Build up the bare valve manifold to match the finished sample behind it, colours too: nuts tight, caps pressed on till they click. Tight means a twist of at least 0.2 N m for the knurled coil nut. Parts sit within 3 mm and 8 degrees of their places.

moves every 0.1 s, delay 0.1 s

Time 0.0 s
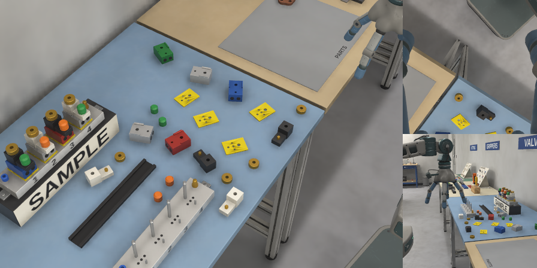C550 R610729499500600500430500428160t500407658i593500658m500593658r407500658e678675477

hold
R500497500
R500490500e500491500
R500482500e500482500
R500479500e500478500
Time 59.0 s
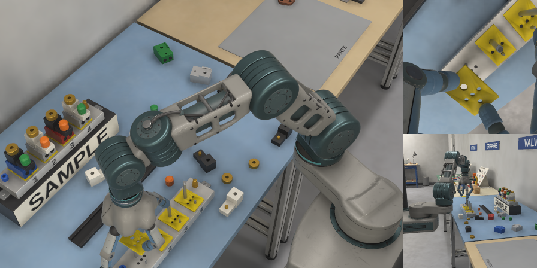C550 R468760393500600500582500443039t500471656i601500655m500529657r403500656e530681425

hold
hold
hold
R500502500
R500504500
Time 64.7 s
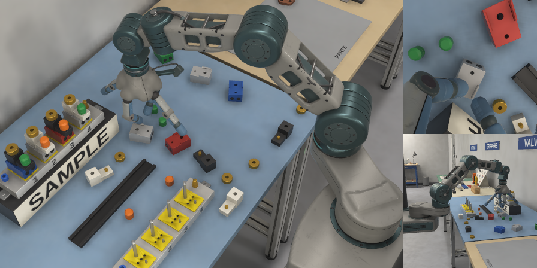C550 R465769487500600499443499418013t500484657i624500638m500516657r376500638e532687465

R499517509
R500506502
hold
hold
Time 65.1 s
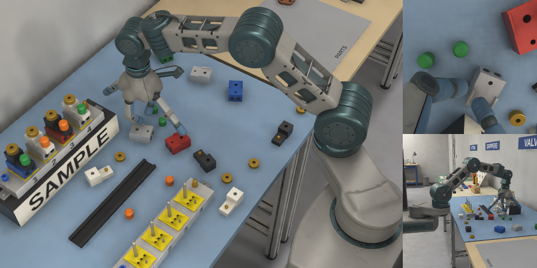C550 R465775491500600500443500418013t500484658i624500638m500516657r376500638e530691468

hold
hold
R500507500e500507502
R500513501e500507502
R500512501e498506502
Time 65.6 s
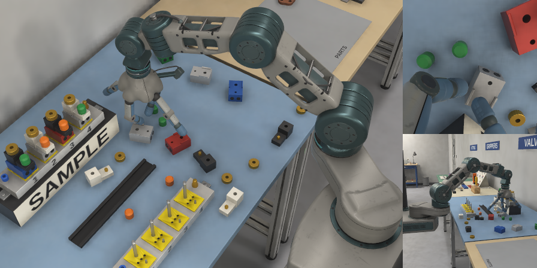C550 R465776491500600500443500418013t500484658i624500638m500516657r376500638e530692468

R500507501e499502501
R502503505
R503502511
R504502518
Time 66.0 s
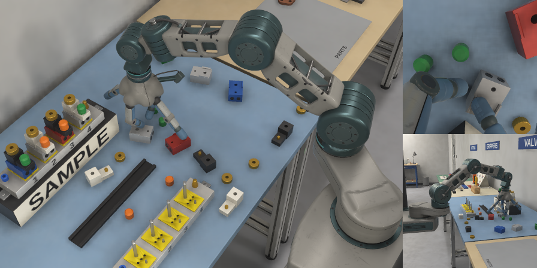C550 R465779492500600500444500417014t500484658i624500638m500516657r376500638e530693469

R505502521
R504502515
R502501507
R500497501
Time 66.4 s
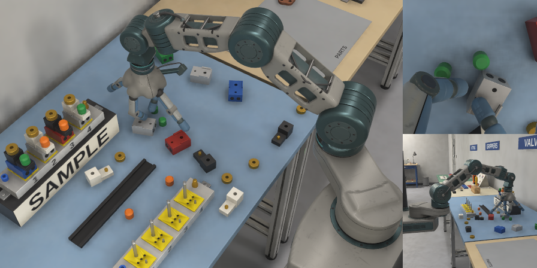C550 R466779499500600500443499418014t500484658i624500638m500516657r376500638e531694472

R500494500
R500494500
hold
hold
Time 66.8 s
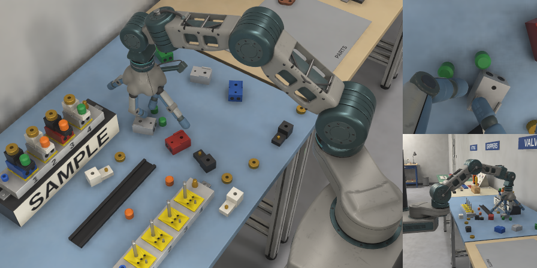C550 R466777499500600500443500418014t500484658i624500638m500516657r376500638e531693472

hold
R499496497500520500500t500488500m500512500
R498493494500540500500t500476500m500524500
R497493493500548500500t500476500m500524500
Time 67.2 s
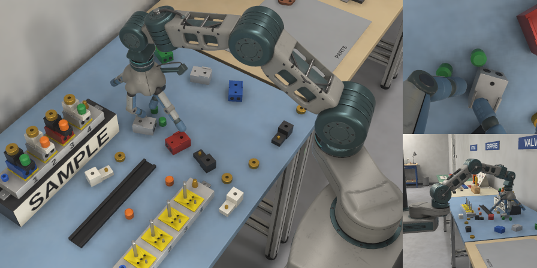C550 R466776498500600500428500430025t500478658i624500638m500521658r376500638e531693472

R497493493500549500500
R498494493500549500500e499499497
R497495492500546500500e499499496
R497500492500535500500
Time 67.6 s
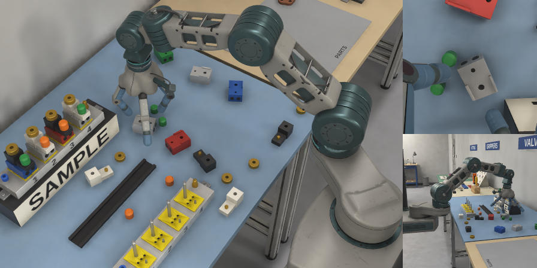C550 R465773495500600500400500496065t500458658i624500638m500541658r376500638e530691470

R496505491500523500500
R498505494500511500500
R500502498499503500500
hold
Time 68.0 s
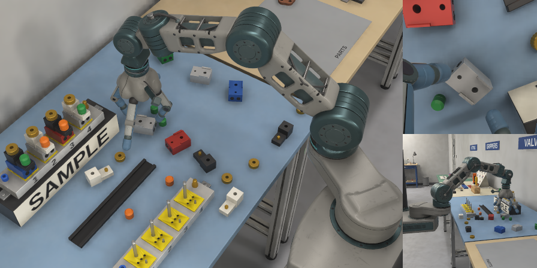C550 R464775492500600501403500525066t500457658i624500638m500542657r376500638e529690468

hold
R500507501500500500500
R501514501500501500500
R501518501
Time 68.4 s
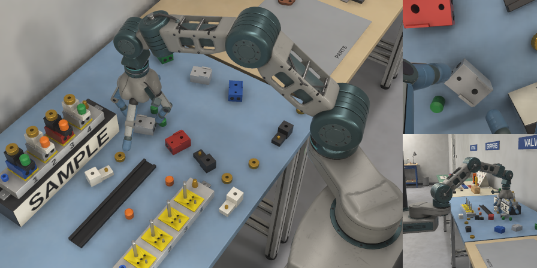C550 R464777492500600500403500525066t500457658i624500638m500542657r376500638e529691468

R500516500
R500512500
R500508500
hold
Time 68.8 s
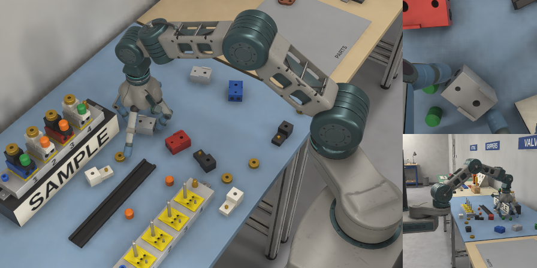C550 R464783493500600500403500526066t500457658i624500638m500542657r376500638e527693469

R500501500
hold
Rt500512500m500488500
hold
Rt500502499m500497499
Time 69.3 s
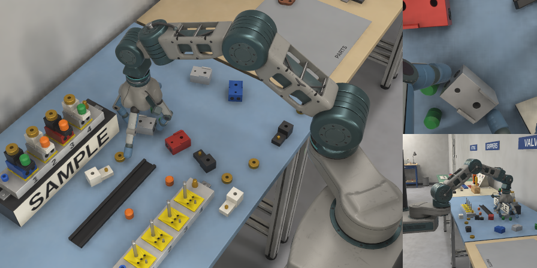C550 R464783493500600500403500526062t500460658i624500638m500540658r376500638e527693469

Rt500504498i499500501m500492497r502500502
Rt500510495i495500504m500483493r505500504
Rt500514495i493500506m500479492r507500506
Ri493500506r507500505
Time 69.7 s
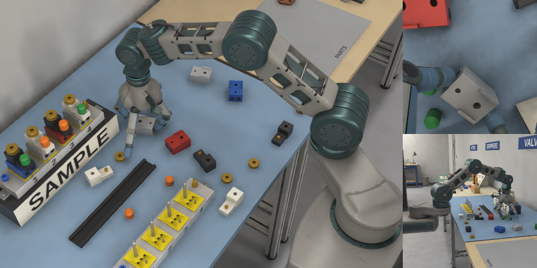C550 R464784493500600500403500526052t500464657i623500639m500535657r378500640e527693469

Rt500513496i493500505m500479492r507500505
Ri493500505r507500505
Ri493500505r507500505
Ri493500505r507500505
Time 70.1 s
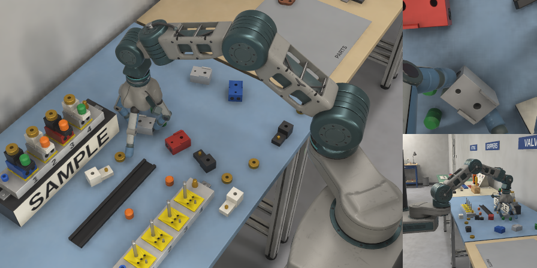C550 R464784493500600500403500526050t500466657i614500646m500535657r386500646e527693469

R501493496i493500505r507500504
R502482490i493500504r507500504
R504475476500502500500r507500504
R506475458500505500500
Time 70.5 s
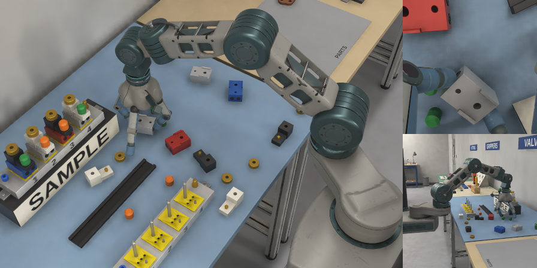C550 R464780491500600500403500526050t500466657i606500652m500535657r394500651e528691468

R508478446500507500500i496500502r505500503
R509481441500507500500i496500502r505500503
R509483441500508499500
R509483440500508499500
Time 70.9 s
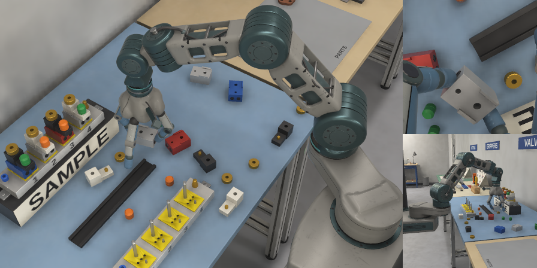C550 R467771470499600500406499535050t500466657i601500654m500535657r400500655e535682458

R509484440499509499500i497500501
R509484440499509500500e510492480
R509484441499508500500
R510483441500508500500
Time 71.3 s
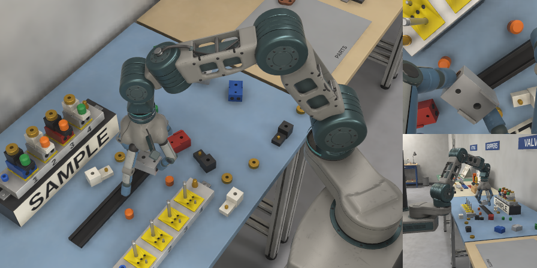C550 R471763441499600501412499548050t500466657i597500656m500535657r403500656e540675445

R509484440500508499500
R508485440499507499500
R508489447499506500500
R507496456499504500500
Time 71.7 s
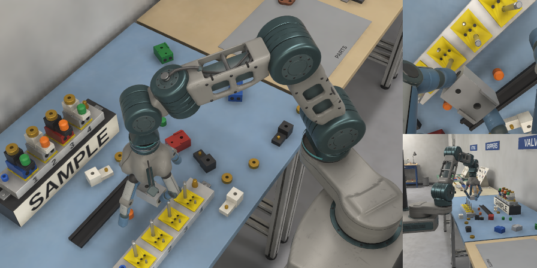C550 R475757418500600501418500557050t500466657i597500656m500535657r403500656e541673438

R505502471500502499500
R501504487500501500500
R500503498
R501503501
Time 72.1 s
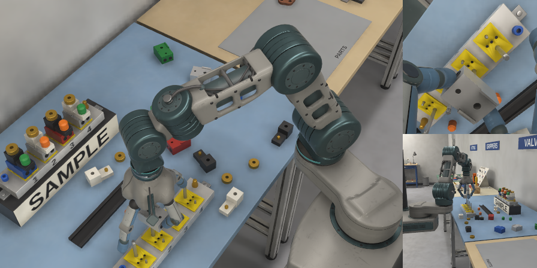C550 R476757405500600501420500561050t500466657i597500656m500535657r403500656e540673433

hold
hold
hold
hold
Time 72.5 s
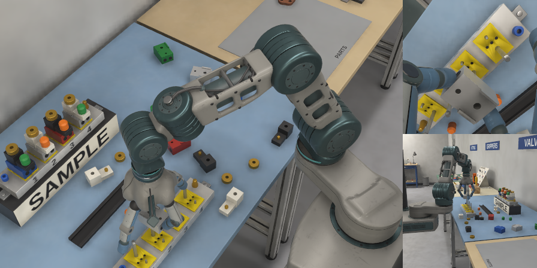C550 R477758405500600500420500561050t500466657i597500656m500535657r403500656e540673433

R500502501
R501504501500499500500
R501504501
R500503500
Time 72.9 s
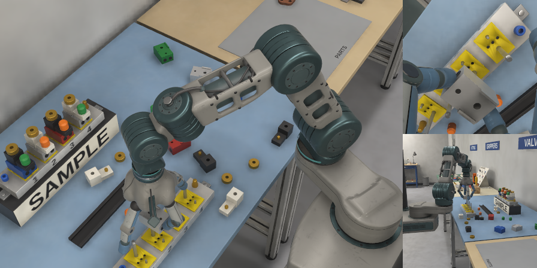C550 R477759406500600500420500560050t500466657i597500656m500535657r403500656e540673433

R500503500
R500503500
R500503500m500478491
R500504500
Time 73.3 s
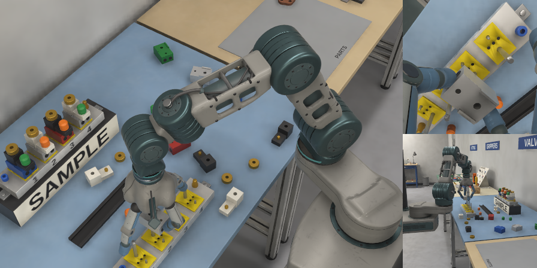C550 R477761405500600500420500560050t500466657i597500656m500535657r403500656e540673433

R500505500
R501504500
R501502500
hold
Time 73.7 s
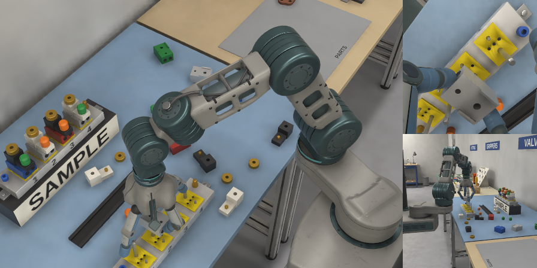C550 R477762405500600500420500560050t500465657i597500656m500535657r403500656e539674432

hold
hold
R500505500
R499510500
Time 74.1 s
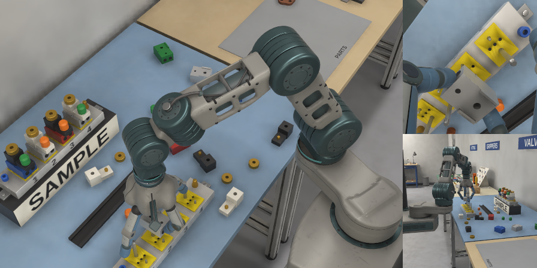C550 R477763405500600500420500560050t500465657i597500656m500535657r403500656e539674432

R500514500
R500515500
R500516500
R500516500
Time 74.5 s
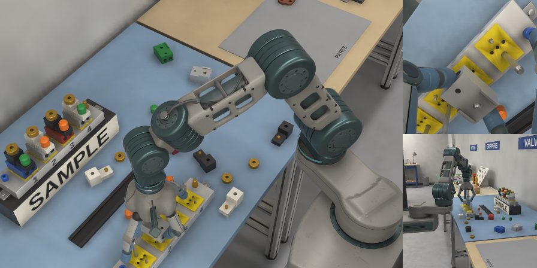C550 R477769405500600500420500560050t500465657i597500656m500535657r403500656e538675432

R500514500
R501511500
R500508500
R500506501
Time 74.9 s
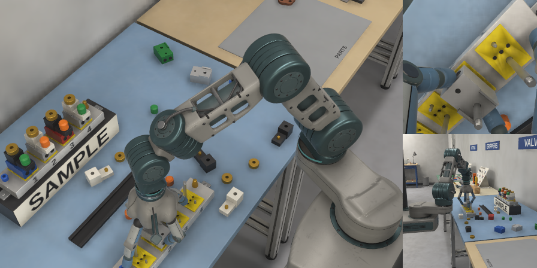C550 R477775405500600500420500560050t500465657i597500656m500535657r403500656e536677431

hold
R500501500t500510497m500483494
Rt500503499m500494498
Rt500499500m500501500
Rt500497500m500503500
Rt500496500m500504500
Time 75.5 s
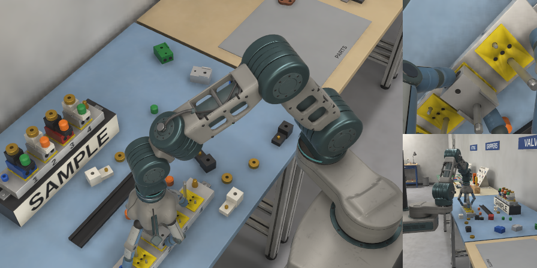C550 R477776405500600500420500560053t500464657i597500656m500536657r403500656e535677431

hold
Ri505500498r495500498
Rt500498500i516500491m500502500r485500491
Ri518500489r485500491
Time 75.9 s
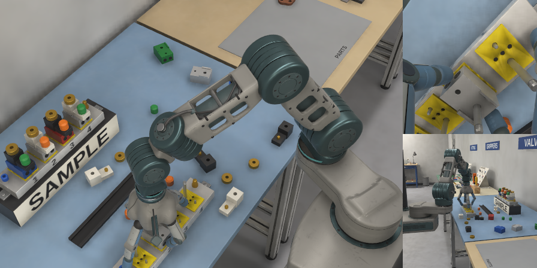C550 R477776405500600500420500560060t500460657i599500655m500539657r400500655e535677431

Ri519500487r486500491
Rr487500490
Ri509500493m500501500r489500491
Rr492500493
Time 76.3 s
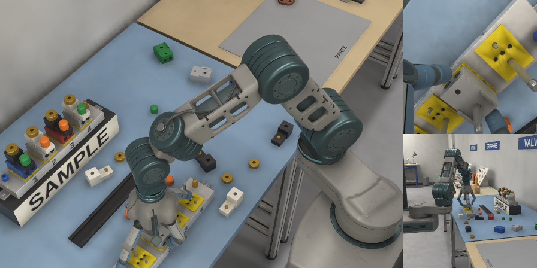C550 R477776405500600500420500560063t500459657i619500642m500541657r383500644e535677431

R500497500t500499500i503500497m500501500r495500496
R500481500i502500498
R500463501
R501450504500503499500
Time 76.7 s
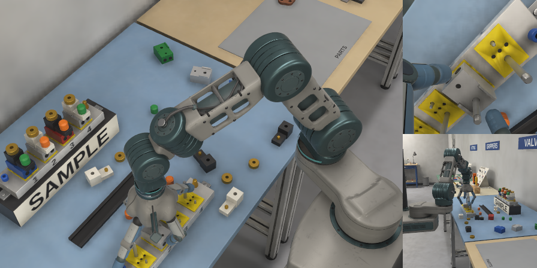C550 R476771405499600500420499560064t500458657i623500638m500542657r376500638e536676431

R502448511499508499500
R504467530499521499500
R506491550499533498500
R507509560498541497500e509501526
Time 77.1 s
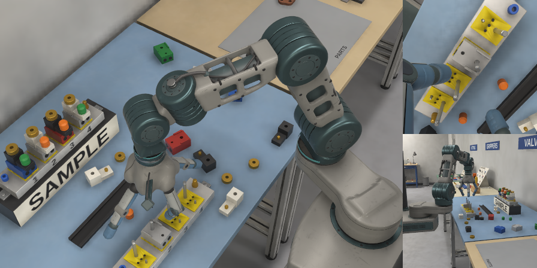C550 R478754414500600499435501576065t500458657i624500638m500542657r376500638e543671436

R507516560498545496500e507503526
R508518559499547496500e504504524
R507518559500548496500e502504523
R508519559500548496500e500505523
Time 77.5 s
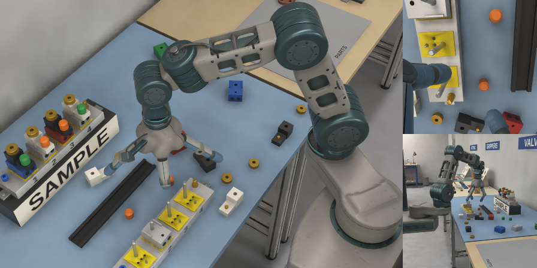C550 R481761440504600495497505600065t500458657i624500638m500542657r376500638e546672447

R508518559500547496500e498506524
R508518559500545495500
R507518557500541495500
R505519548501531496500
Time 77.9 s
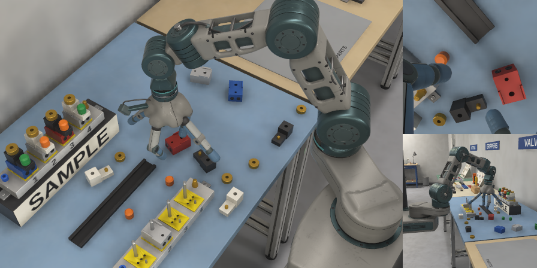C550 R485769465507599491561503579065t500458657i624500638m500542657r376500638e546674457

R504518535501521498500
R502511518501510499500
R501503506501503500500
hold
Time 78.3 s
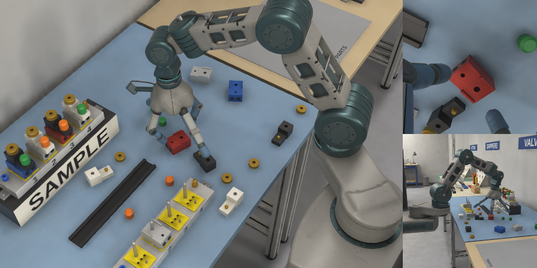C550 R486775478508599490580500559065t500458657i624500638m500542657r376500638e543678465

hold
R500507499
R500514499
R500518499
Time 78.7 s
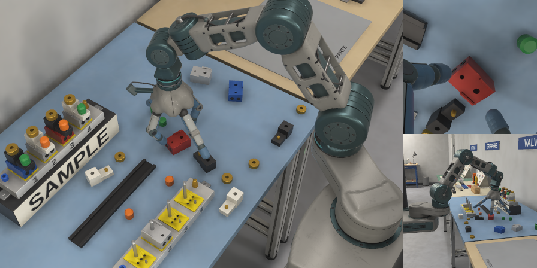C550 R486777477507599490580500559065t500458657i624500638m500542657r376500638e543678464

R500517500
R501512500
R500507500
R500503500
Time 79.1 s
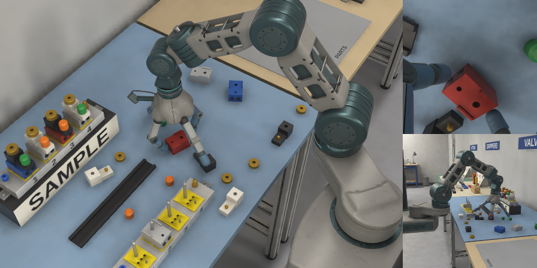C550 R486783477507599490580500560065t500458657i624500638m500542657r376500638e540680465

hold
hold
Rt500505500m500495500
Rt500511500m500489500
Rt500511500m500489500
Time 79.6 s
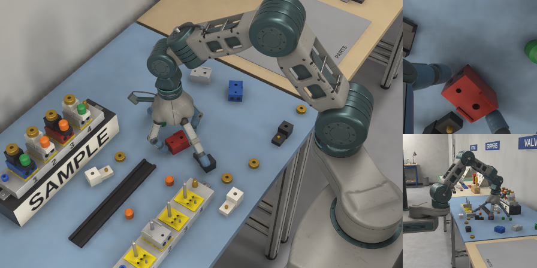C550 R486783477507599490580500560063t500459657i624500638m500541657r376500638e540680465

Rt500501500i499500501m500497500
Rt500505498i496500504m500490496r503500502
Rt500510495i493500506m500481492r506500505
Rt500513495m500479492r507500506
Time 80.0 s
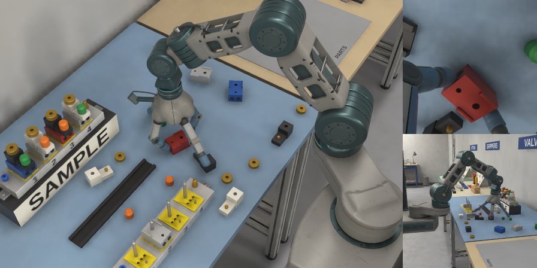C550 R486783477507599490580500560053t500464657i623500639m500536658r377500639e540680465

Rt500514495i493500505m500479492r507500505
Ri493500505m500479492r507500505
Ri493500505r507500505
Ri493500505r507500505
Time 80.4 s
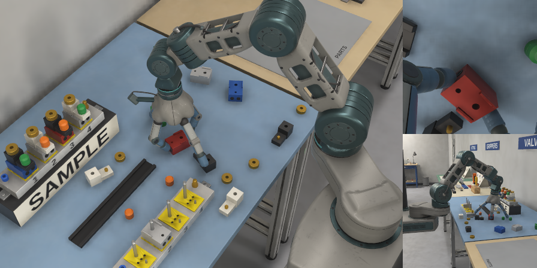C550 R486784477507599490580500560050t500465657i615500646m500535657r385500645e540680465

R500498498500499500500i493500505r507500505
R500489491500494501500i493500504r507500504
R500479481500487501500i493500504r507500504
R500472467501473502500i494500503r508500504
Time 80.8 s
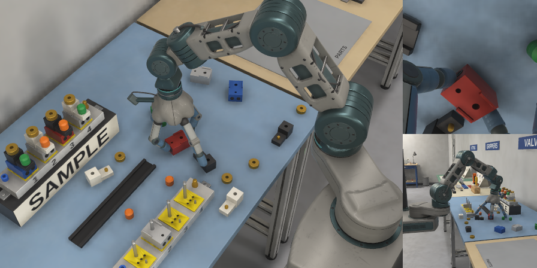C550 R486782476507599490578500562050t500465657i607500651m500535657r393500651e541679464

R499470456501459503500i494500503r508500504
R499471452501453502500e514490476
R500473454502452501500i496500502
R500475456502452500500
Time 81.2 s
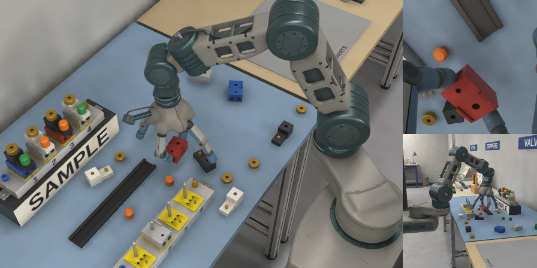C550 R486770459507600496535501594050t500465657i600500655m500535657r401500655e546674455

R499476456501452500500
R499476455501452499500
R500475455501452498500
R499475450502453497500
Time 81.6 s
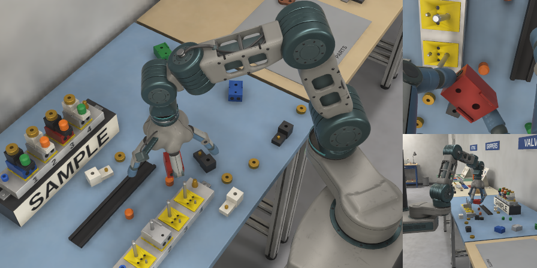C550 R486759440506600504465499594050t500465657i598500656m500535657r403500656e549671446

R499480449502456496500
R500498460501470497500
R500516475501486498500
R500518490500495499500
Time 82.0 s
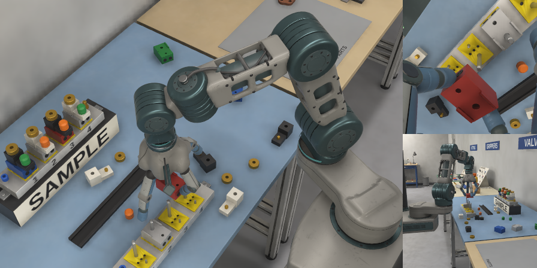C550 R485752421506599510418500557050t500465657i598500656m500535657r403500656e547670437

R500510497
R500504500
hold
R500501500
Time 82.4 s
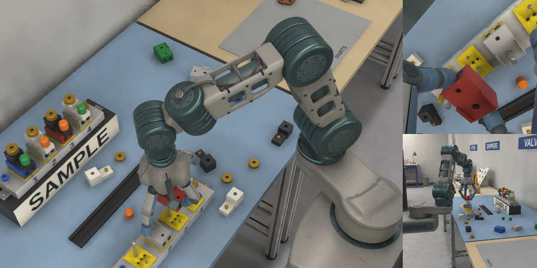C550 R485758418507599510415500553050t500465657i598500656m500535657r403500656e545671435

hold
hold
hold
R500502501
